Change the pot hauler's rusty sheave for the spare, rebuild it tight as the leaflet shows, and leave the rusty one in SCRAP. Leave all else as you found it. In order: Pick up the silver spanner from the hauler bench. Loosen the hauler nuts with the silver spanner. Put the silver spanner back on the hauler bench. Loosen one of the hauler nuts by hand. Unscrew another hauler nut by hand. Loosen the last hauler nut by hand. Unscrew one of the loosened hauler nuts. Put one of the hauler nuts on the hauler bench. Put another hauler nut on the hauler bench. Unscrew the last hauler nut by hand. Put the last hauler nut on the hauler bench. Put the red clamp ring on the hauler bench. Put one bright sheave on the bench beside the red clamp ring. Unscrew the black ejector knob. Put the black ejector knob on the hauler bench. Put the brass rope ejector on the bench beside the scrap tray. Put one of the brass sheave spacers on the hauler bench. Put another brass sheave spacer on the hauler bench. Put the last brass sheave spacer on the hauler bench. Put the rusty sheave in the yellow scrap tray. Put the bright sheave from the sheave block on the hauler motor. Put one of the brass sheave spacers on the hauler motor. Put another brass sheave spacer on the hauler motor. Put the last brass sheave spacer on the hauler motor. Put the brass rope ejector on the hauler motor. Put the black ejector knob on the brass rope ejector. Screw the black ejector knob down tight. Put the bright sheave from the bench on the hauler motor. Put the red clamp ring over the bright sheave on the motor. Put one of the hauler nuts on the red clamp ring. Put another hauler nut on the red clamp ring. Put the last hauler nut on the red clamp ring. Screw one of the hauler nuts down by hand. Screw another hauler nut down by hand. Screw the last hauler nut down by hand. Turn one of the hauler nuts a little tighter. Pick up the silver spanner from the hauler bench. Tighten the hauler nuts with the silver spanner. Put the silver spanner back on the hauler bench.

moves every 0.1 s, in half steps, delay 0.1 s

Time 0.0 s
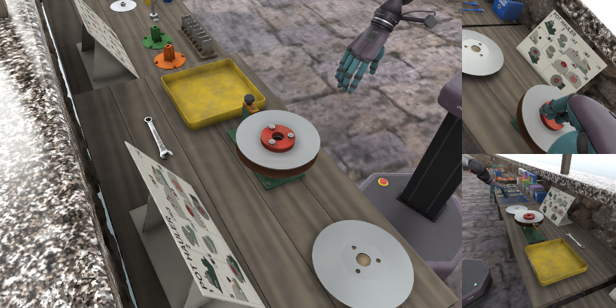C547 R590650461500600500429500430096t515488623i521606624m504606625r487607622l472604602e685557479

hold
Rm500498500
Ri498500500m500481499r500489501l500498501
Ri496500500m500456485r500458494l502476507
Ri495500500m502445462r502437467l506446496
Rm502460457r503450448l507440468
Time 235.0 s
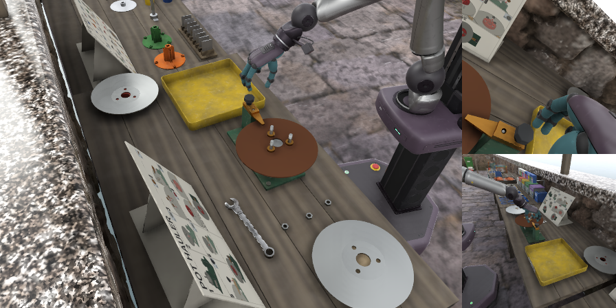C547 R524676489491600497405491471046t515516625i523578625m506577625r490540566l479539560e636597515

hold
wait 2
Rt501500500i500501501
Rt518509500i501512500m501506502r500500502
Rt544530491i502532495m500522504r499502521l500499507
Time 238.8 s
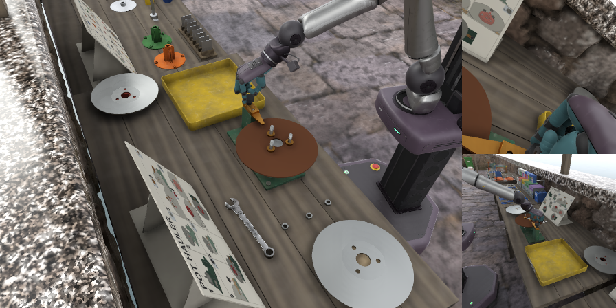C547 R515685481491600497404491473000t521544580i516555626m506544574r490540566l478538560e625601511

R533500529i501495499
R522500545i501495499
R506500556i501494498
R488500561i500495498
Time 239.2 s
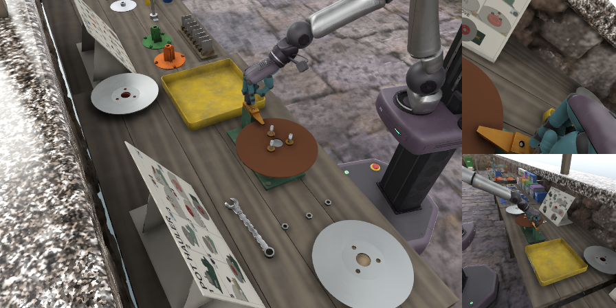C547 R521685482492600497404491472000t521544580i518547624m506544574r490540566l478538560e630599513

R474498549i499501500
R467500530
R463500508i499506502
R464498492i498507503
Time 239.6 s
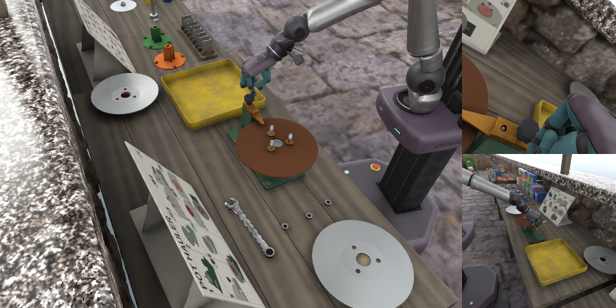C547 R518685491492600498404491473000t521544580i519539621m506544574r490540566l478538560e627600516

R473498474i498509504
R483498460i498509504
R500498455i499505502
R516498453i499503501
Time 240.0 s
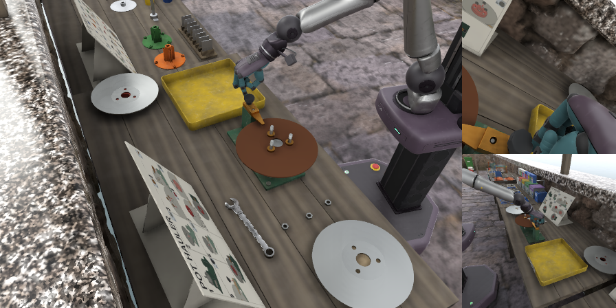C547 R513685488491600498404491473000t521544580i517549625m506544574r490540566l478538560e623602514

R530498460
R538500473i500497499
R543500491i501494498
R540500509i501492498
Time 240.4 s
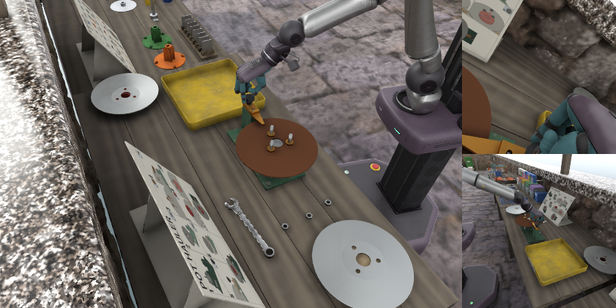C547 R516685481491600498404491473000t521544580i516557627m506544574r490540566l478538560e626600511

R533500527i501489497
R524500543i502487497
R508500556
R491500564
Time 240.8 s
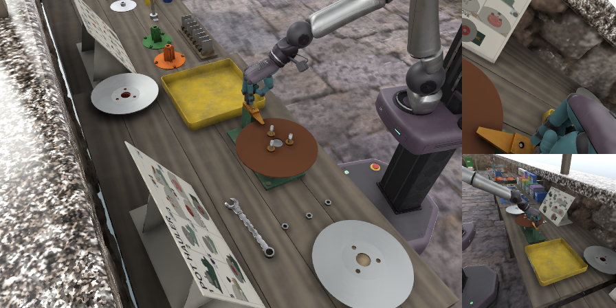C547 R521685482491600497405491472000t521544580i518548625m506544574r490540566l478538560e630599513

R472498551i500498499
R465498530i499503501
R461498509i498504502
R464498490i498505502
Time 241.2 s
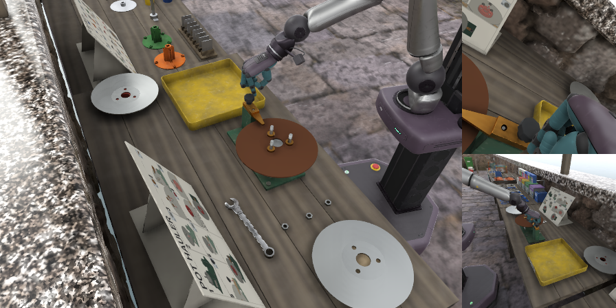C547 R519685490492600498404491473000t521543581i518541622m506544574r490540566l478538560e628600515

R473498472i498506502
R483498460i499504502
R500498455i499503501
R516498453i499502501
